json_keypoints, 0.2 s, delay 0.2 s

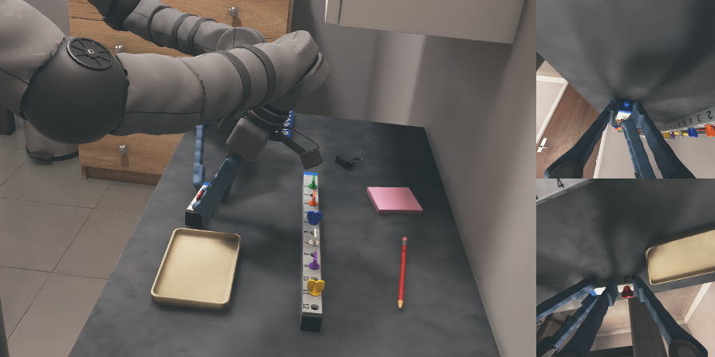R 448 7 41, -42 4 -90, -8 -100 0, 31. L 437 85 23, -6 -71 -71, 100 -9 0, 24. Camera 587 -799 525, -6 88 -47, 99 11 8
{"right": {"points": [498.7, 2.4, 149.4, 449.8, 31.9, 40.9, 445.8, -18.6, 40.8]}, "left": {"points": [444.6, 169.9, 108.0, 458.9, 83.2, 23.4, 415.2, 87.1, 23.3]}}

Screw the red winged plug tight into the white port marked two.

{"right": {"points": [482.0, 4.1, 159.6, 447.8, 32.2, 45.2, 443.8, -18.3, 45.2]}, "left": {"points": [444.6, 170.2, 107.9, 447.0, 84.5, 23.3, 427.1, 86.3, 23.3]}}
